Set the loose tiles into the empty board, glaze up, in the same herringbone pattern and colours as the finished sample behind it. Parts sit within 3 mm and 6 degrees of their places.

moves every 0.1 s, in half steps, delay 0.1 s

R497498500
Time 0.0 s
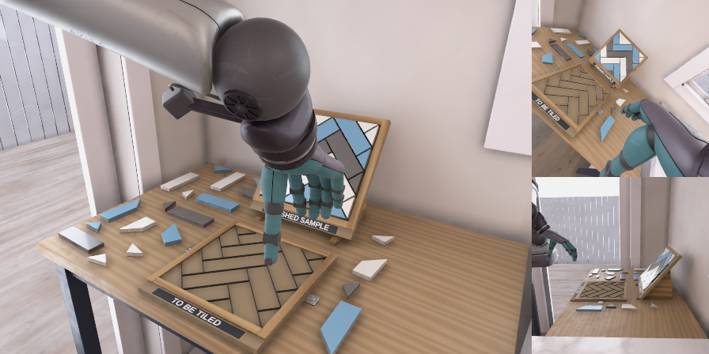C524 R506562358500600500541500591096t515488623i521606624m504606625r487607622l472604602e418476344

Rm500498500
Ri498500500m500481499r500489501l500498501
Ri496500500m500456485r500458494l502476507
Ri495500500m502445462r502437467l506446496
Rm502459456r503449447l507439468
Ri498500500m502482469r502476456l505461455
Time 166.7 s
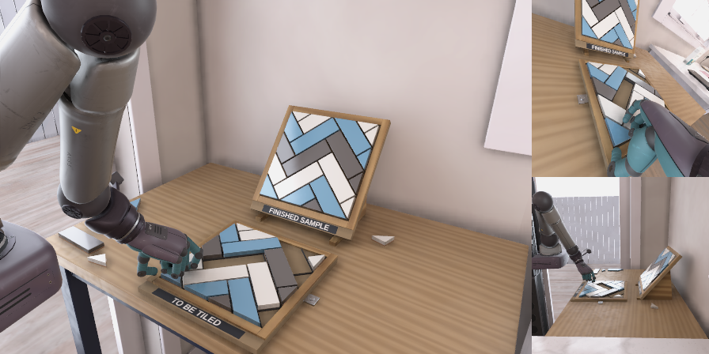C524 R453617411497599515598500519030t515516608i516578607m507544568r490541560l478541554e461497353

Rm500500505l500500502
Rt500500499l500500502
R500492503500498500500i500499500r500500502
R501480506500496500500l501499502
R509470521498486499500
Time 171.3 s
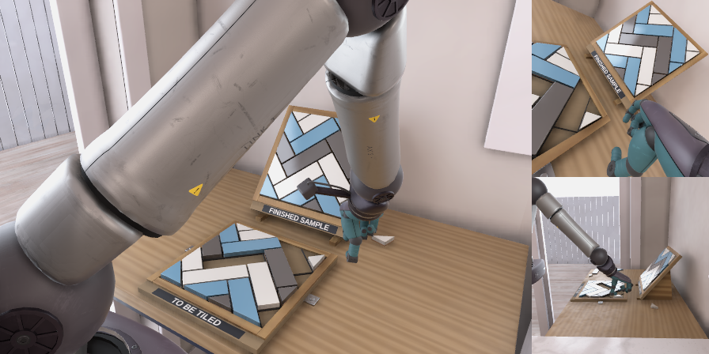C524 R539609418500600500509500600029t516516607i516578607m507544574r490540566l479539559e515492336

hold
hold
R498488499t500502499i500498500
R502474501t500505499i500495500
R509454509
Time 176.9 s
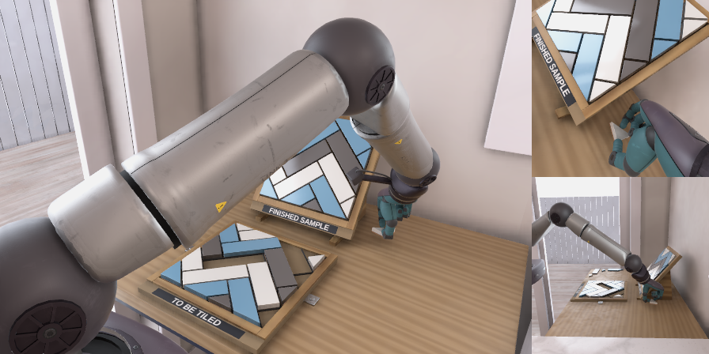C524 R563613444500600500512500599010t518528607i518564608m506544567r490541560l479540554e519511359

R460472439500532500500
R446482427500538500500
R426492428500542500500
R406496435500540500500
R385498452500536500500
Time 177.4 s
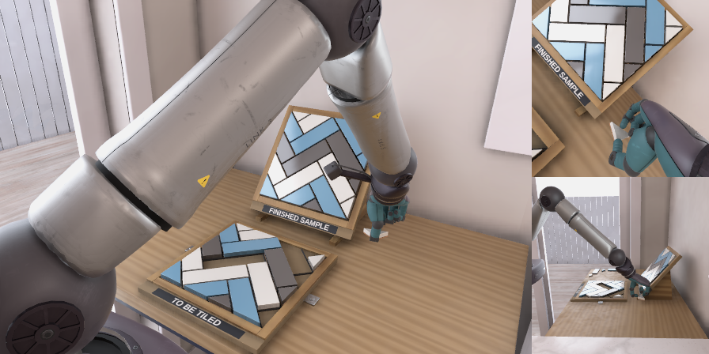C524 R554610433500600500534500594010t518528607i518564608m506544567r490541560l479540554e513498353

R370500468498530499500
R365502482497526500500
R371506491499522502500
R397512495500516500500
R429516496500510500500e466494523
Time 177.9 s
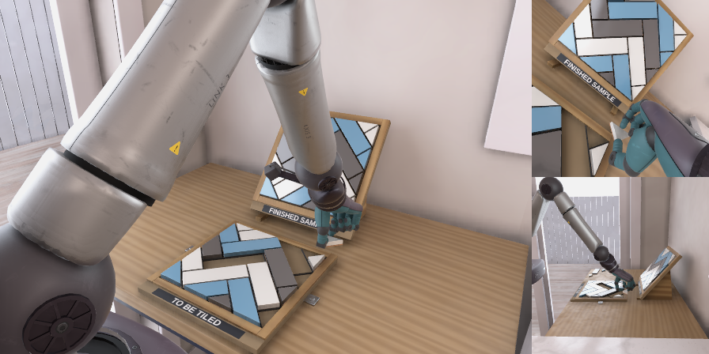C524 R527611428500600500553500585010t518528607i518564608m506544567r490541560l479540554e495486358

R461514496e487500515
R481508496e497502508
Re499502504
hold
hold
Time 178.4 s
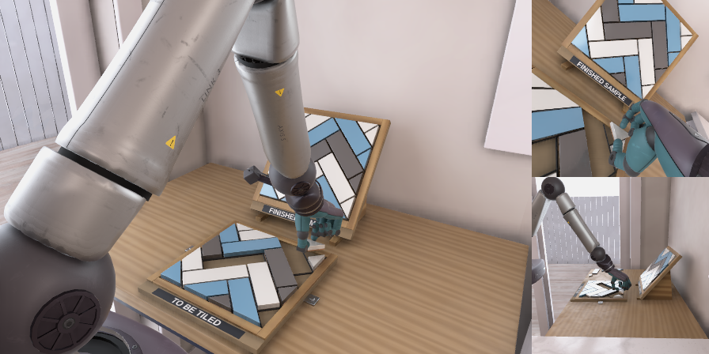C524 R522613428500600500555500584010t518528607i518564608m506544567r490541560l479540554e493486359

hold
R500506500
R500512500
R501520498
R501522498
R500520497
R500516497
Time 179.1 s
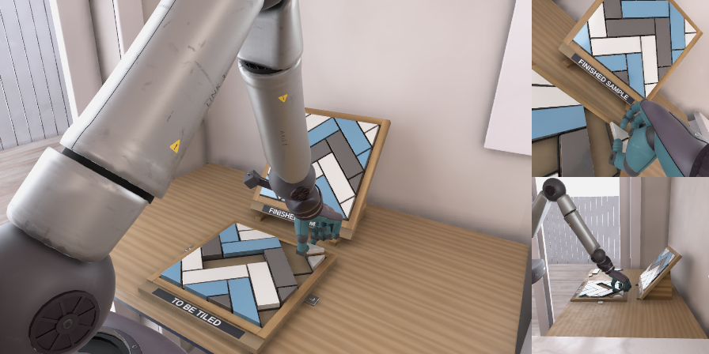C524 R522615428500600500555500584010t518528607i518564608m506544567r490541560l479540554e495488360

hold
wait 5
R501500498
hold
hold
hold
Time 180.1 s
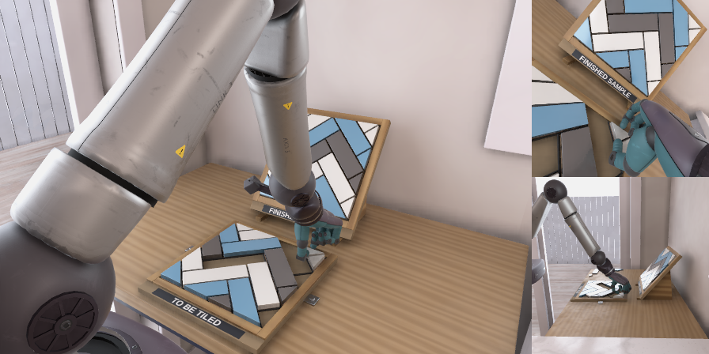C524 R522618428500600500555500584010t518528607i518564608m506544567r490541560l479540554e498489361

Rt499502499i500496498m500500499r500501499l500500499
Rt500501500i500499500r500500499l500500499
Rt500499500i500501500m500500501r500499500l500500501
Rt500496501i500503500m500500501r500500501l500500501
Rt500494500i500506500
Rt498489501i499514499m500500503r500500502l500500502
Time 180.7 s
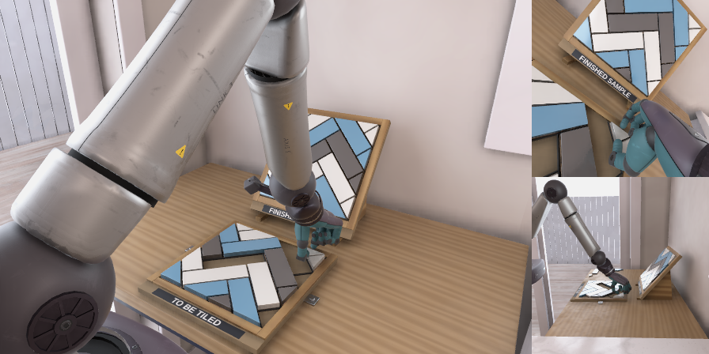C524 R522618428500600500555500584012t518527607i518565608m506544568r490541560l478540554e498490361

Ri498511499m500500505r500500503l501499503
Rt498494499m500500505r500501503
Rr500500502l501499503
Rt500500499m500500502r500500502l500500502
Rl500500502
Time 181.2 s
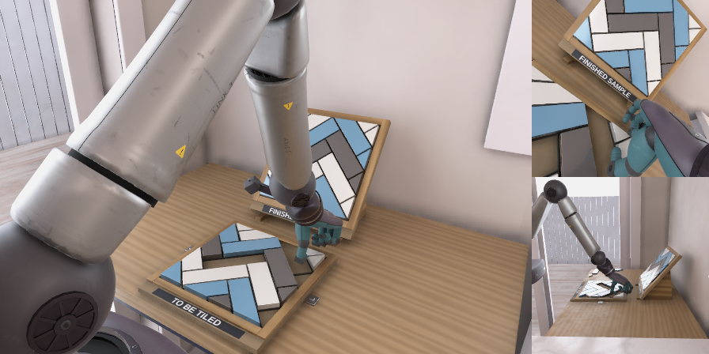C524 R522618428500600500555500584029t516516607i516578608m506544573r490541564l479539559e498490361

Rr500500502
R500496497r500499501
R496488499r500499501
R489476502500496500500
R466466513500488500500
R440462526500478500500
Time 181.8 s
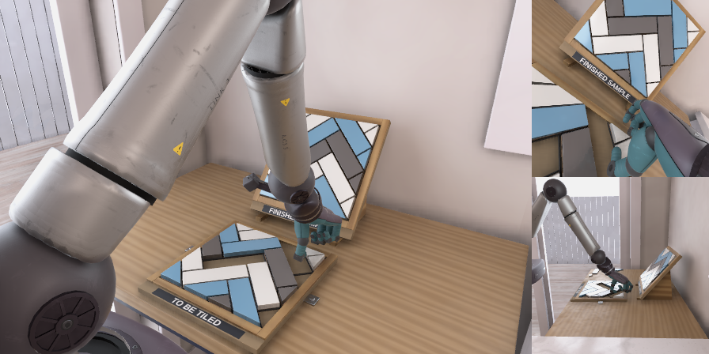C524 R521616428500600500554500584029t516516607i516578608m506544574r490540566l479539560e496488360

R404468542500466500500
R378476553500456500500
R361486560500450500500
R353492564500446500500
R350496565500446500500
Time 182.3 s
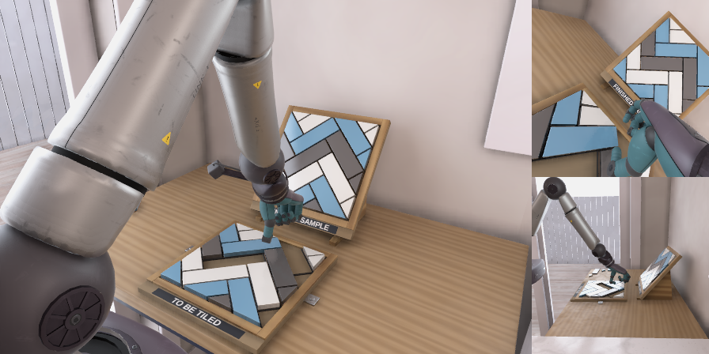C524 R500611438500600500530500595029t516516607i516578608m506544574r490540566l479539560e488485362

R349498567502446501500
R350498565502446501500
R350498565502446501500
R350498565500446500500
R350498565500446500500
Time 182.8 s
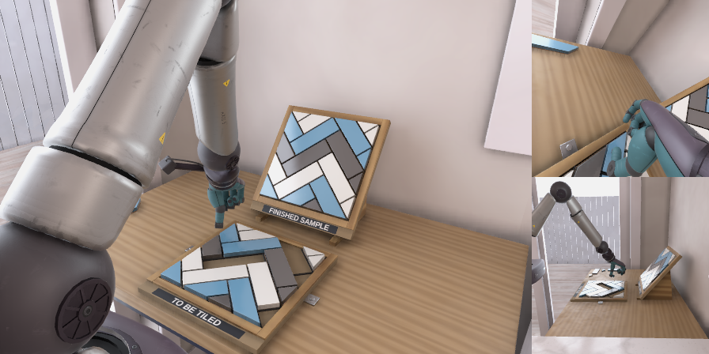C524 R470610452500600500492500600029t516516607i516578608m506544574r490540566l479539560e481488370

R350498565500446500500e444534554
R350498565502446501500e444540554
R350498565502446501500
R349498564502446501500
R350500565502446501500
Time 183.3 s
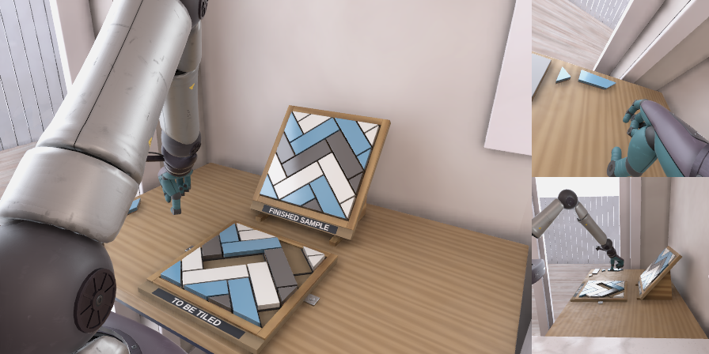C524 R436611467501600500452501588029t516516607i516578608m506544574r490540566l479539560e467497383

R351502563502446501500
R362508559502450501500
R378514550502456501500
R409522538500466500500
R441524524500478500500
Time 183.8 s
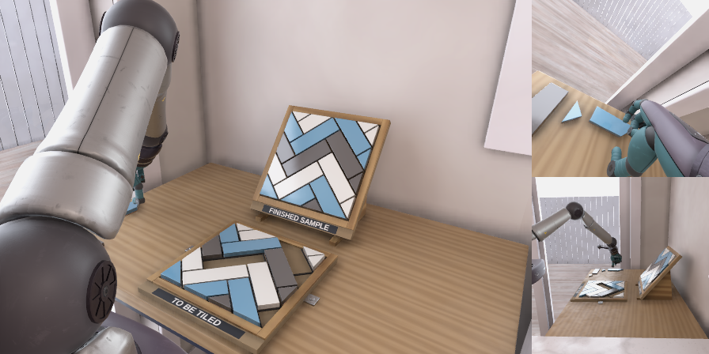C524 R411612479500600500427500569029t516516607i516578608m506544574r490540566l479539560e458508392

R469518512502488501500
hold
hold
hold
hold
hold
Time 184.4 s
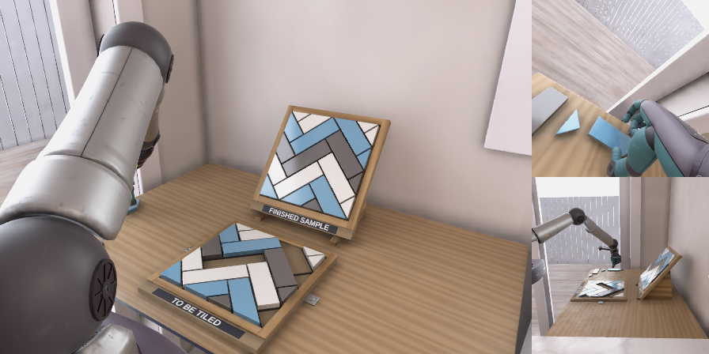C524 R406615481500600500422500563029t516516607i516578608m506544574r490540566l479539560e454516396

hold
hold
R502496497
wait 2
R501508498
R501518498
R501526498
R501528498
R502524497
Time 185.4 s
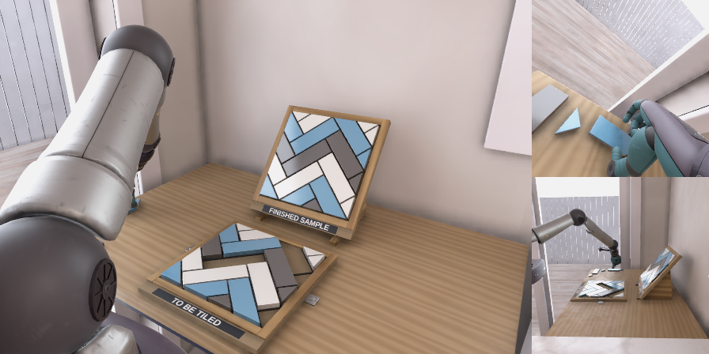C524 R406618481500600500422500563029t516516607i516578608m506544574r490540566l479539560e454517397

R502518497500500500500
hold
R500504497
R500500497
hold
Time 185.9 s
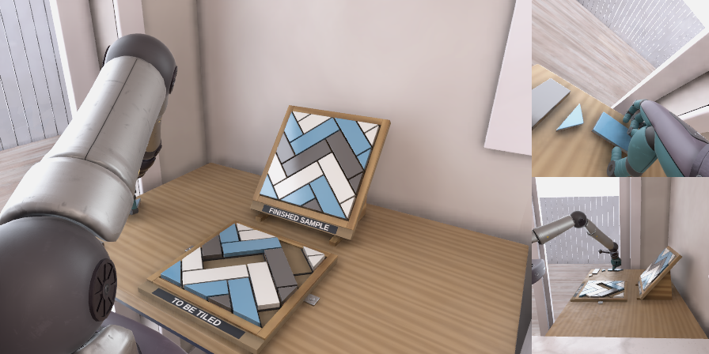C524 R406621481500600500422500563029t516516607i516578608m506544574r490540566l479539560e455520398

hold
Rt501505499i501495500
hold
Rt501505500i501495500
Rt500503500i500495500
Ri500495500
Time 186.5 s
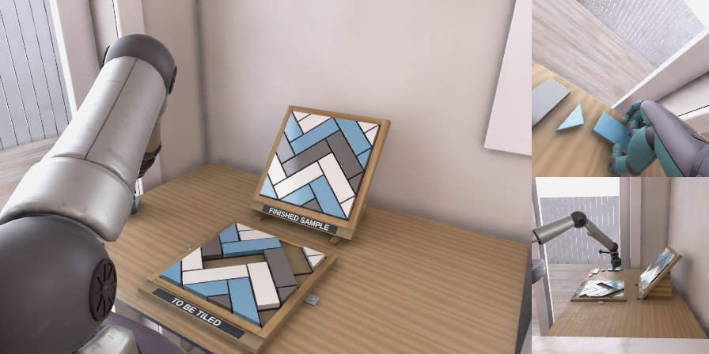C524 R406622481500600500422500563022t517521606i517572608m506544574r490540566l479539560e455520398

Rt499497500i500495500
Rt500500499i500498499
Rt500503499i500498498m500500498r500501498l500500498
Ri500499499m500500497r500500497
R501494498t501505499i501496499m500500497l500500497
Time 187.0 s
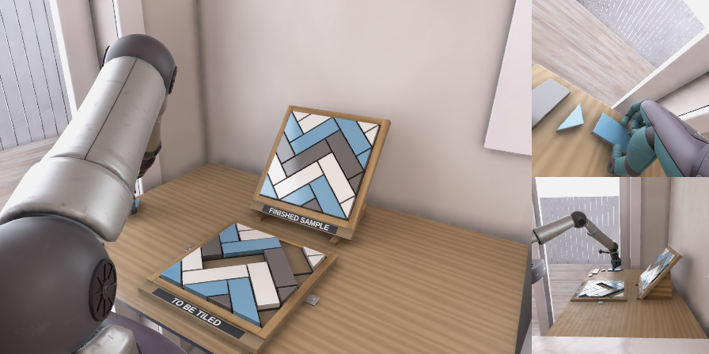C524 R406622481500600500422500563021t516521606i517570607m506544573r490541565l479539559e455520398

R501488498t501505499i501494499m500500497r500500497
R501478498i501493498m500500497r500500497l501501498
R503468495t500506498i501492497m500500497l501501498
R511460491500498500500t500508498i501491497m500500497r500500497l501501498
R522454486500494500500e510468485
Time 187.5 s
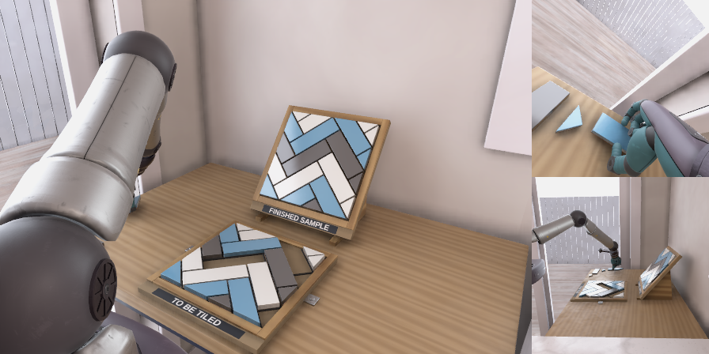C524 R406619481500600500422500563020t517522607i517570608m506544569r491540561l479540556e455518397

R540458479500490500500t500509497m500500497r499501497l500500498
R554464470500486500500
R571472462500484500500i502491496m500500497l500500498
R583478456500482500500
R596484448500478500500m500501498r500501499l500501498
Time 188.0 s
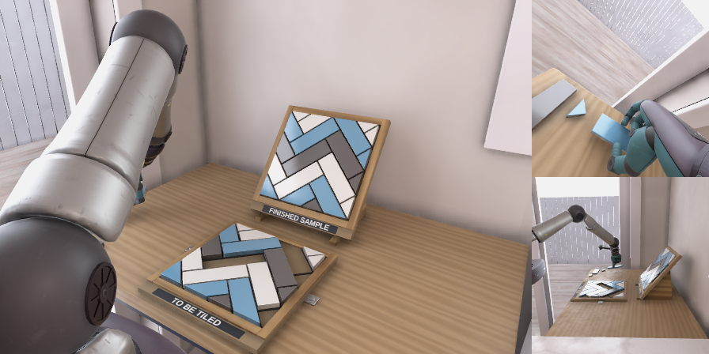C524 R415612476500600500418500557020t517522607i517570608m506544564r490541557l479541553e464510393

R605488442499476502500
R616492438499472502500
R625494435499470502500r500501499
R634496429500468500500
R642498425498466499500
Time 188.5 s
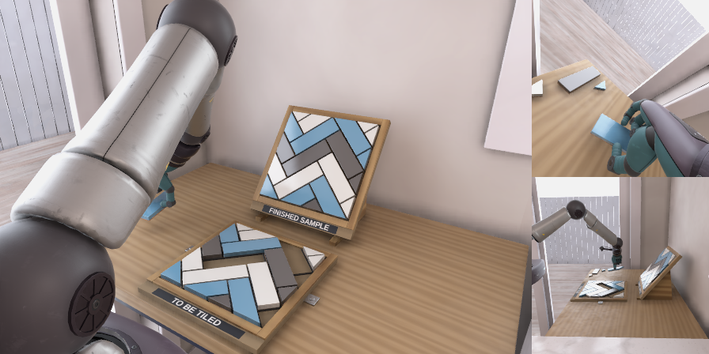C524 R435610466500600500410500543020t517522607i517570608m506545563r490542556l478541551e479507387

R646498423498466499500e579496458
R647498421497466500500e575498458
R649498422497466500500e569502458
R650498421497464500500e566506459
R650498421499464502500e564512459
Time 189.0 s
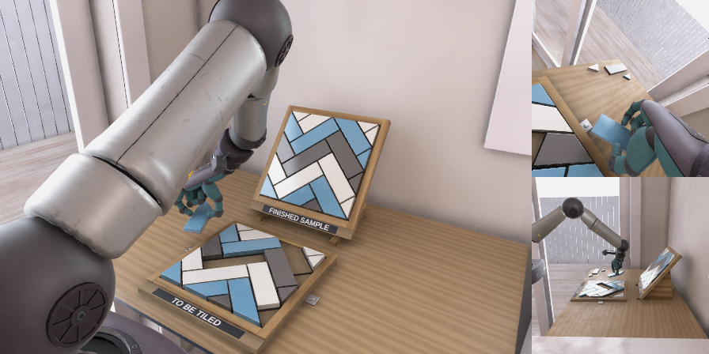C524 R467610450500600499402500518020t517522607i517570608m506545563r490542556l478541551e499506376

R650498421500464500500
R650500421498466499500
R646500423498466499500
R638504427497468500500
R625506435497470500500
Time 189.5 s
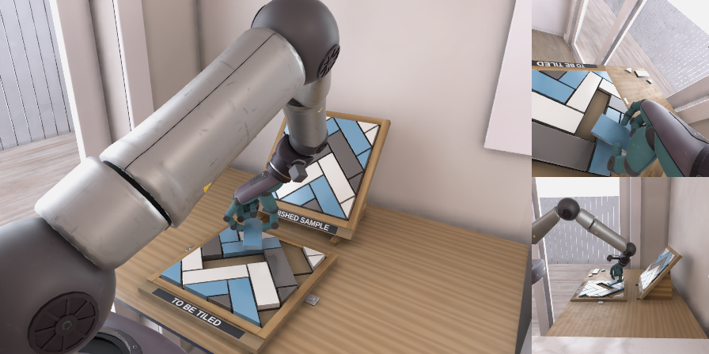C524 R497610434500600499400500494020t517522607i517570608m506545563r490542556l478541551e510509368

R596512448498476499500
R567514465498484499500
R538512478
hold
hold
